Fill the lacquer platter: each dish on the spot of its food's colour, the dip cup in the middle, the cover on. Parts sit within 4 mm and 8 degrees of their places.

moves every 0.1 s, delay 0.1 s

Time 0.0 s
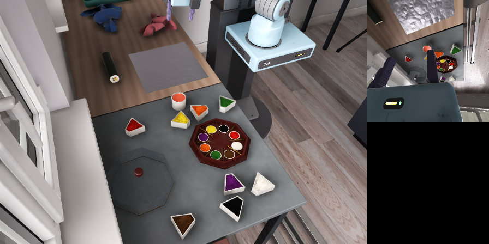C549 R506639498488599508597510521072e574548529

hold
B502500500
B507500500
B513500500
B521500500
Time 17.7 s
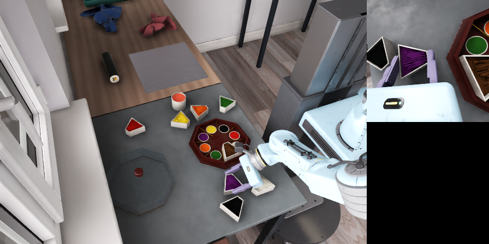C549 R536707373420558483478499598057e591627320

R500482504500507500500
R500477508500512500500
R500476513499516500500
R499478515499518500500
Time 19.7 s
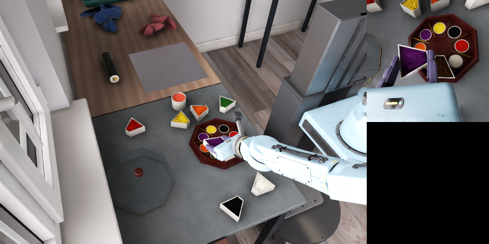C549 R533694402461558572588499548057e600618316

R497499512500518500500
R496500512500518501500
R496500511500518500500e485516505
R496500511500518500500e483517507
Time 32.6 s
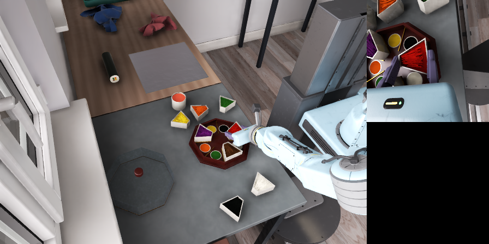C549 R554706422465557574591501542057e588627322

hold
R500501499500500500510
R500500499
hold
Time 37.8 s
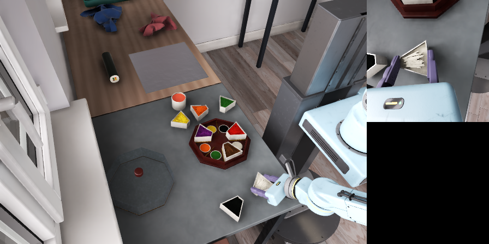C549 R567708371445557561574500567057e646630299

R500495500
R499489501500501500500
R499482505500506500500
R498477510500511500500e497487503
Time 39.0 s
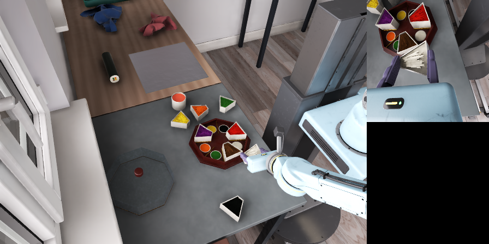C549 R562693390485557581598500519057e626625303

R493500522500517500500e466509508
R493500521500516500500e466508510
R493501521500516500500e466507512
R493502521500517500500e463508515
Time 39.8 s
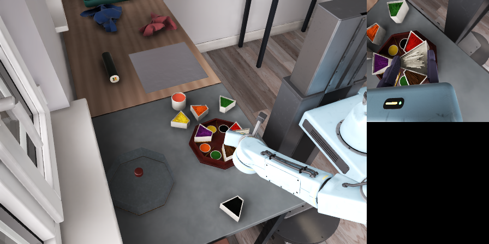C549 R557695406525557578596499471057e598632314

R499503502500503501500
R500502500500501500500
hold
hold
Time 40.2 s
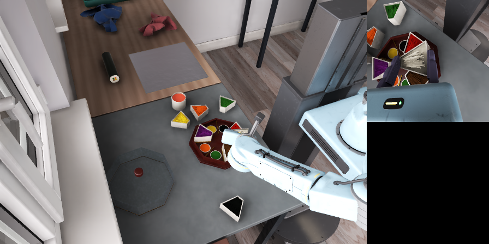C549 R557696406526557578595500468057e597633314

R500500500
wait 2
R500502500500501500500
R501505501500502500500
R501510501
R500514500
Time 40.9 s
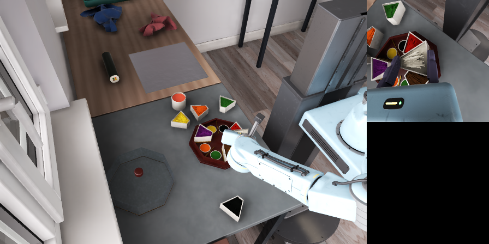C549 R557697406528557577594499467057e596635315

R500515499
R500514500
R500512500
R500510500
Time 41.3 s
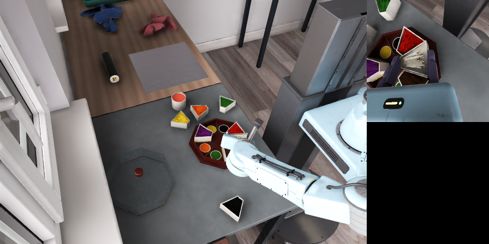C549 R557704406528557577594499467057e595639315

R501506500
R501503500
R500501500
hold
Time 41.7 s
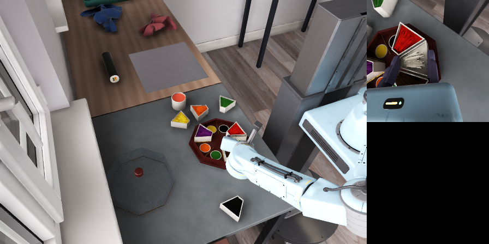C549 R557706406528557577594500467057e594640315

hold
R500500500500500500510
hold
hold
hold
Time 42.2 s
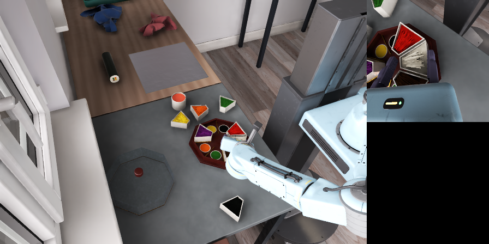C549 R557706406528557577594500467067e594640315

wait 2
R501496499e502499499
R503491499e504495498
R502485500500499500500e505490498
R499482503500498500500e503486500
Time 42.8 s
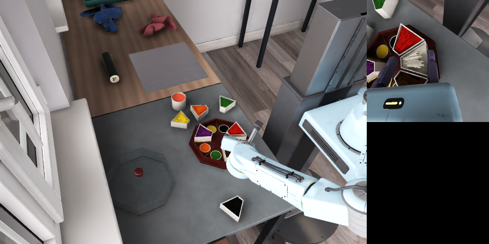C549 R558703406528557577594500467067e596637314

R494484509499494500500e500486502
R488488517499490500500e494488505
R482493526499486500500e487489510
R478498532498484500500e481488515
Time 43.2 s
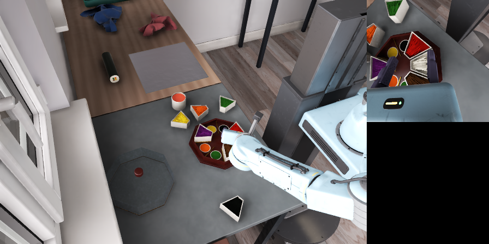C549 R554697411518558579598499478067e593632317

R475500535498483500500
R474500536498483501500
R473501537498483501500
R473500537498483500500
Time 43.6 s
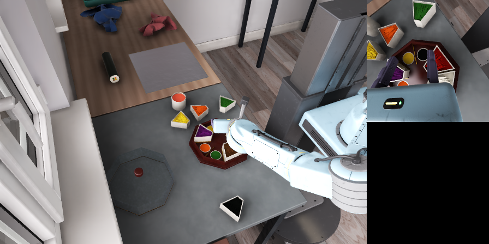C549 R543697427498561579600500503067e581624329

R473501537498483500500
R473502536498483500500
R475504532498484500500
R480505526498485500500
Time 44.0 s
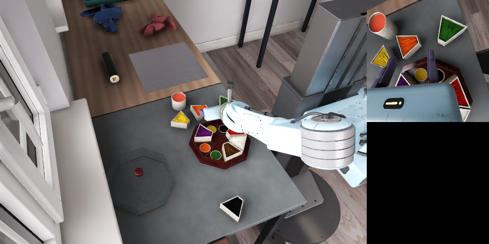C549 R532698443479563574596500528067e569614349

R486505518499489500500
R492505510499493500500
R496504503
R499501502500499500500
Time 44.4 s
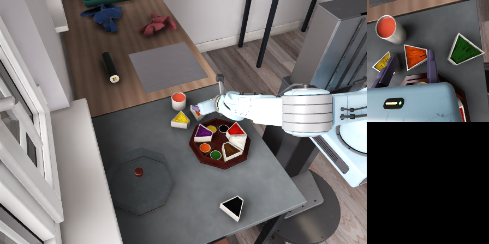C549 R526700449468565569591500541067e565611358

R500501500
hold
hold
hold
R499503501
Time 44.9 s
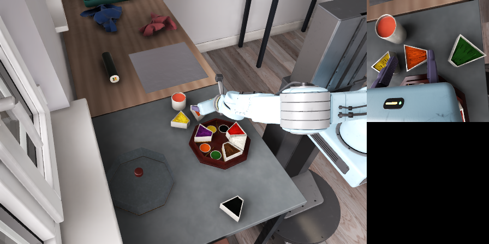C549 R526700450468564569591500542067e564612358

R497506503500501500500
R497511504
R498514504500501500500
R499515502
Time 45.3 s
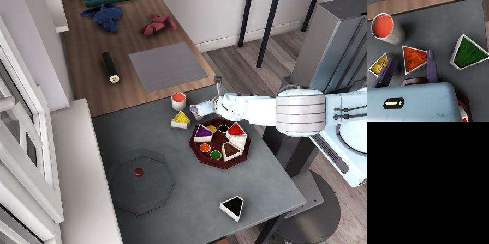C549 R525704451469564570591500541067e562616359

R499513500
R499509499
R498505499
hold
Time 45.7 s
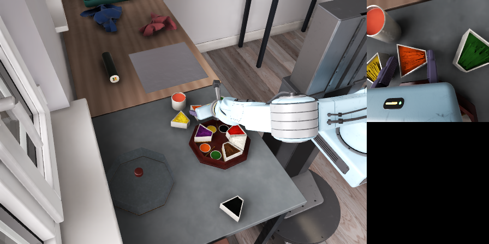C549 R525709451469564570592500540067e561620359

R499501500
R499500500500500500487
hold
hold
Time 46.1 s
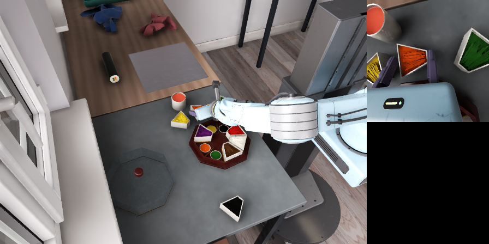C549 R524709451469564570592500540057e561620359

hold
R500500500500500500493
hold
hold
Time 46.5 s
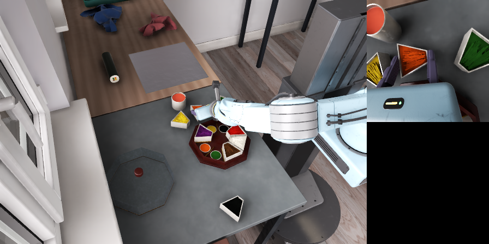C549 R524709451469564570592500540057e561620359

hold
R500495500
R500489500
R501482500
R501477500
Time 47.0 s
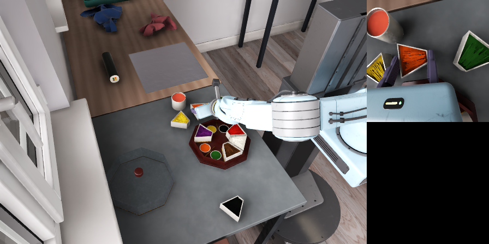C549 R524704451469564570591500540057e562616359

R501475496
R501477489
R501483477
R502489466500499500500
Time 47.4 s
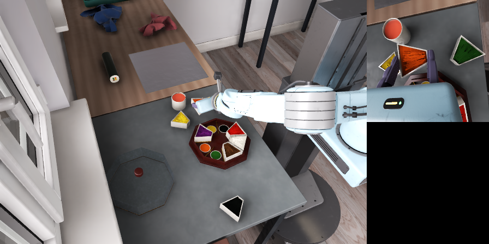C549 R525695446469565570591500540057e568609354

R503494457
R503498453500499500500
R503501451500499500500
R504502452500499500500
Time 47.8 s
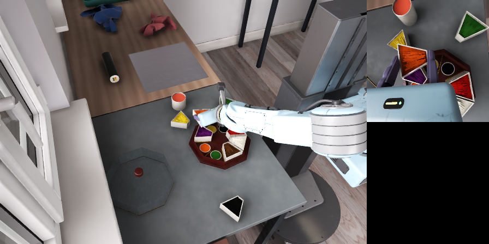C549 R526694426468565569591500542057e579610338

R503504458500499500500
R502505464500499501500
R502505476500499501500e515511482
R501504487500499500500e508508490
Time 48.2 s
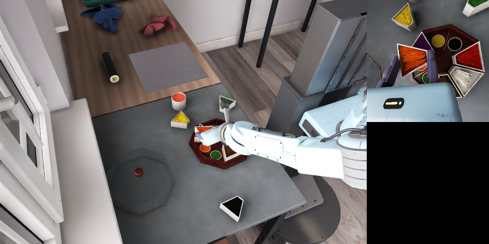C549 R527696410466564569590500544057e588614326

R500503495
R500502499
hold
hold
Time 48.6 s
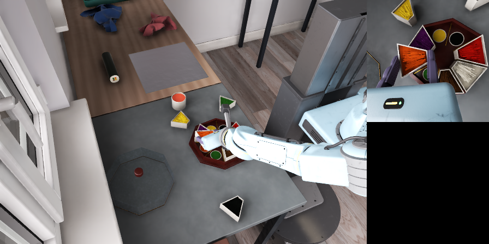C549 R527697409466564569590500544057e589615325

R500500500
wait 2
R500502499
R500505498500501500500
R500510499
R500514500
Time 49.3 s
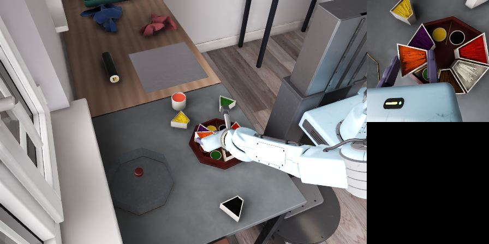C549 R527699409467565569590500543057e588618325

R500515500
R500515500
R500512500
R500509500
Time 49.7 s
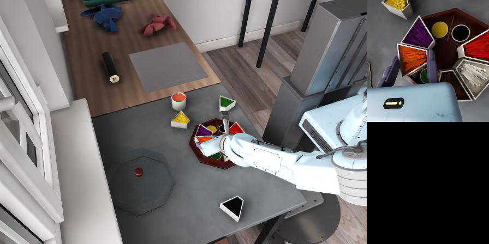C549 R527705409467564569590500543057e586623324

R500506500
R499503500
hold
R500501499
hold
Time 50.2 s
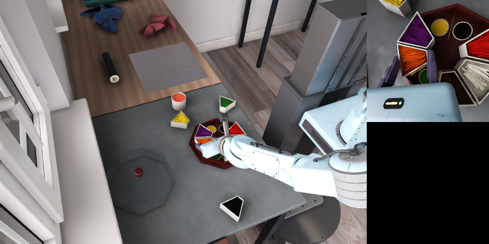C549 R527707409467564569590500543057e586624324

hold
R500501500500500500510
hold
hold
R499499500
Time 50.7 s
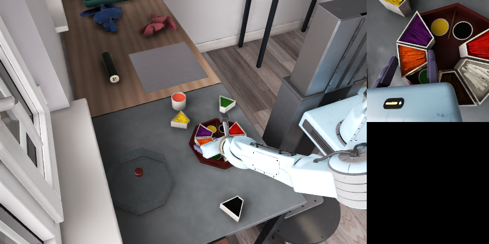C549 R527707409467564569590500543067e586625324

hold
R500500500
hold
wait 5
Re498495503
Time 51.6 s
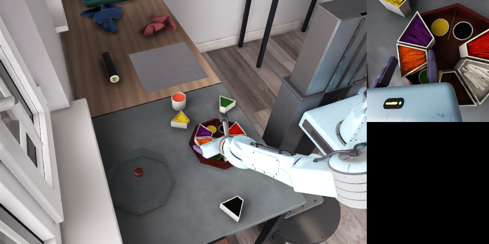C549 R527707409467564569590500543067e586624324

hold
hold
R500500499
Re498494504
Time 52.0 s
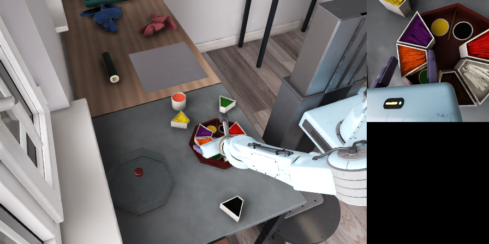C549 R527707409467564569590500543067e586623325

R500499500
R501495501
R503491501
R502485502499499500500
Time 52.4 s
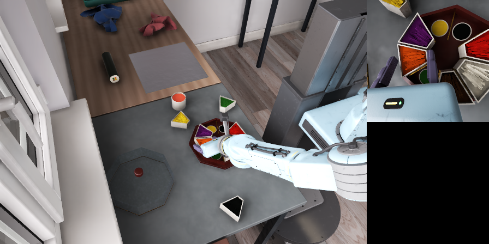C549 R528705409467564569590500543067e586620326

R502482505498498499500
R505484513496495497500
R508489523493491495500
R511495534490488494500
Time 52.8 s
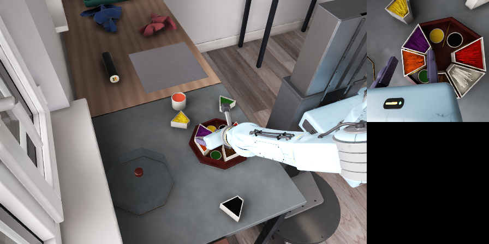C549 R530698414464570562586499550067e583607334

R515499541489486493500e473460563
R517501544490486492500e474462573
R517500545490486491500e479469575
R517500546490486491500e484478570
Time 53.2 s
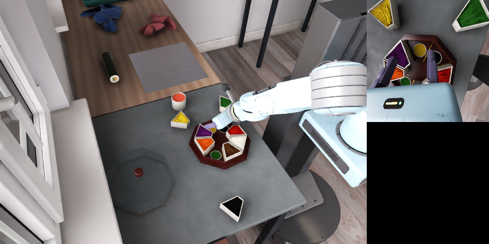C549 R537698433462583542573500568067e573591364

R518501545491486490500e488485566
R518502544492486489500e493487568
R517503543492486489500e497488569
R515505540492487489500e502491566
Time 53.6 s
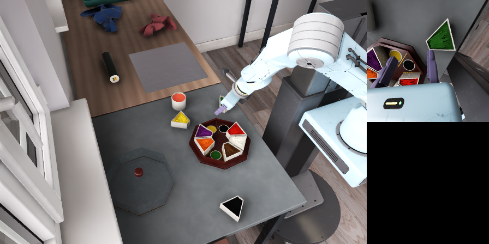C549 R544698452468592522557500582067e570586393

R512506532494488489500e503497552
R508504521496491492500e501501531
R504504511498495496500
R502504504499498498500
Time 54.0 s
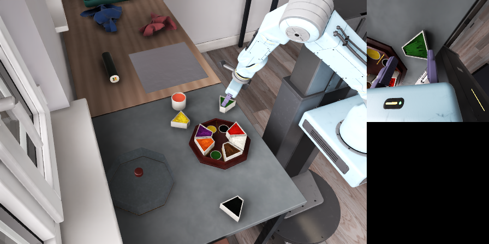C549 R548701462476596512545500589067e570585409

hold
hold
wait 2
R498503499
R496506499
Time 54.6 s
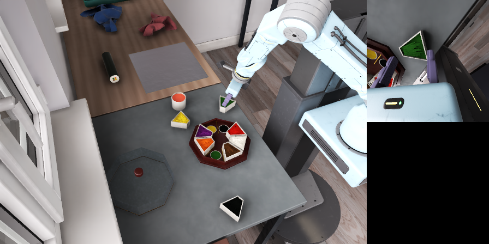C549 R548701462477597512545500589067e569586409

R495510499
R496514500500501500500
R497514500
R499512500
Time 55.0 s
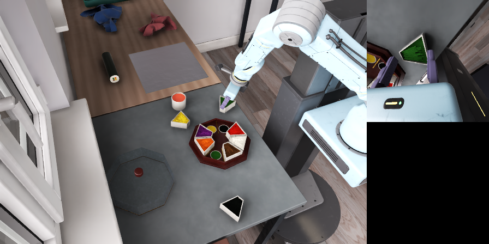C549 R546706462477597512545500589067e566591410

R500508499
R499505498
R499502498
hold
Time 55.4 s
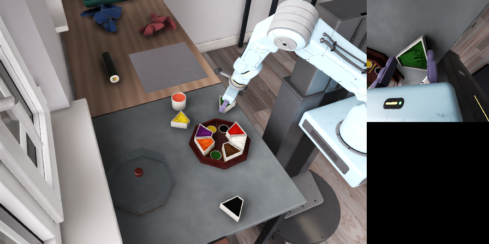C549 R546709461477597512546500589067e565593410

R500500499500500500487
hold
R500500500
hold
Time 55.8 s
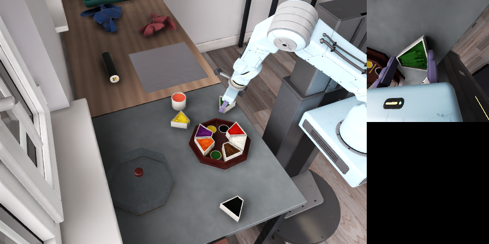C549 R546709461477597512546500589057e565593410

R500500500500500500493
hold
hold
hold
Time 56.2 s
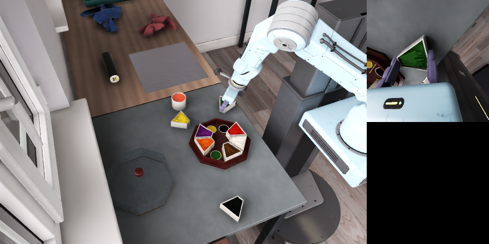C549 R546709461477597512546500589057e565593410

R500495500500499500500
R500489500500498500500
R498482498500493500500
R496478495500487500500
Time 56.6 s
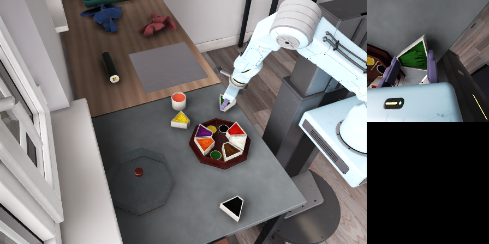C549 R545705461476597511541500591057e567589409

R494476492500484500500
R493478490500482500500
R493484489500481500500
R493491489500480499500
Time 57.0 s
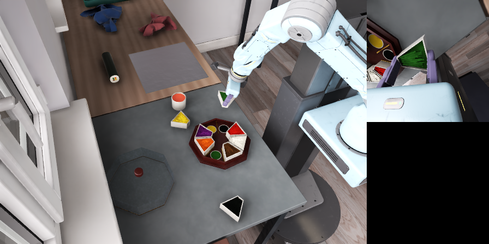C549 R542696457474596504515500599057e572583406

R492496488499480499500
R492499487499481500500
R493500487500481500500
R493500486500481500500
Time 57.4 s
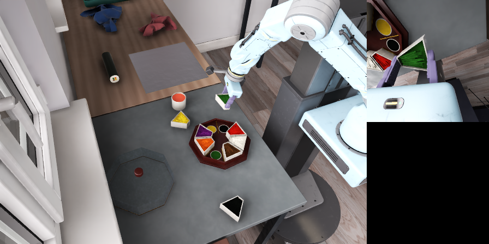C549 R539695451475597496485500599057e572582406

R493500486500481500500
R493500486500481500500
R493500486500481500500
R493500486500481500500
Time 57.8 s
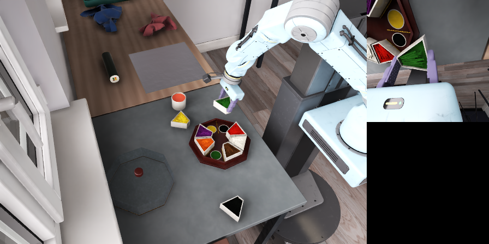C549 R536695445477597489457500590057e572583404

R494500485499480500500
R494500484499481500500
R494500484500481500500
R494500484500481500500
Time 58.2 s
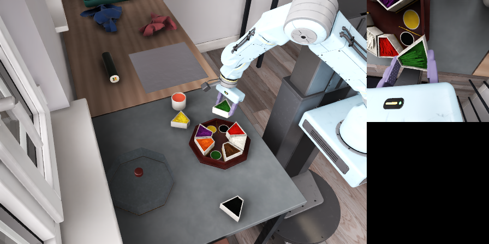C549 R533695438481596482432500573057e571583403

R494500484500481500500
R495500484500481500500
R495500483500480500500
R496500483500480499500
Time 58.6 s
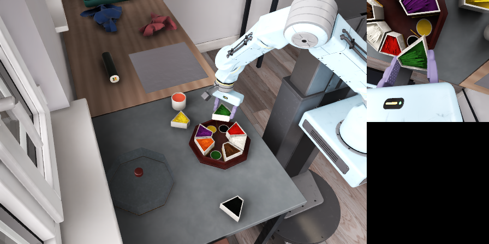C549 R531695431487596477413500550057e570584400

R496500484500481499500
R496500483500481500500
R497500483500481500500
R497499482500481500500
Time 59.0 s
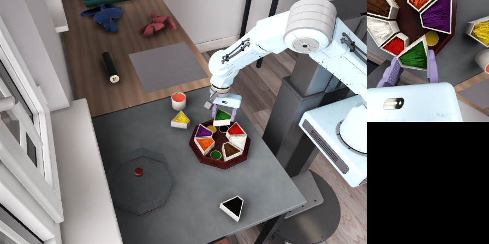C549 R529695424494597474403500522057e570585397

R496499483500481500500
R497500483500481500500
R498500483500481500500
R499500483500481500500
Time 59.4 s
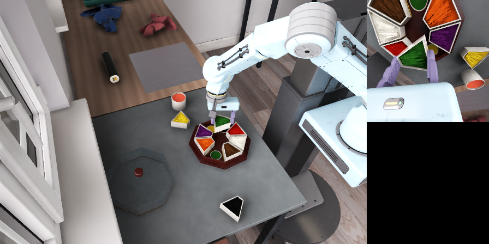C549 R528695416502597474400500493057e569586393

R499500483500481500500
R498500482500480500500
R499499483500480500500
R500500483500481499500
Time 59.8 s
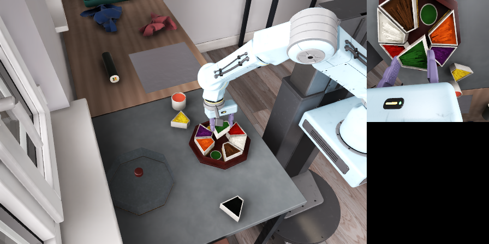C549 R527695409509597476407500463057e569587389

R500500484500481499500
R500500484500481500500
R501500484500481500500
R501500484500481500500
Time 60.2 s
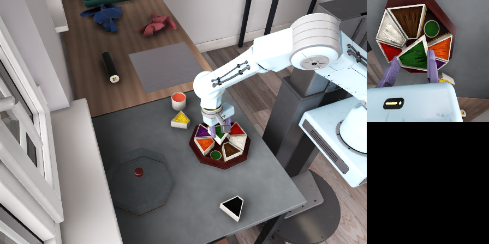C549 R527695401516596479421500438057e569588384

R501500484500481500500
R501500484500481500500e502499493
R501501484500480500500
R502501486500481500500
